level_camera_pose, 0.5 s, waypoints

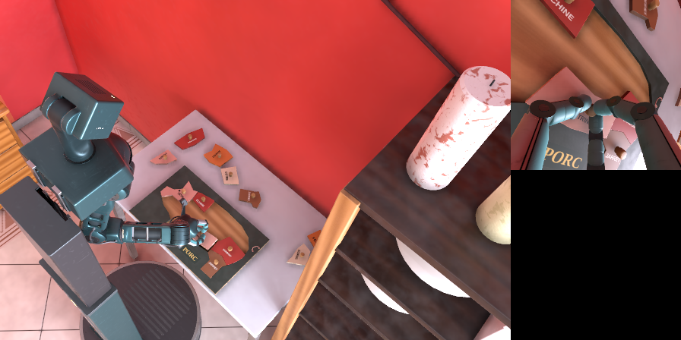R -64 1680 739, 51 82 27, 77 -29 -57, 8, tips 0 -15 152, 5 3 147, -14 8 152. Base. Camera 1736, 7 86 51, 100 -8 0
R484920435551582527577471443008t500500500i500500500m500500500 B500500500

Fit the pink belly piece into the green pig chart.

R484923434551581528577472442000t499510495i499500500m511490493
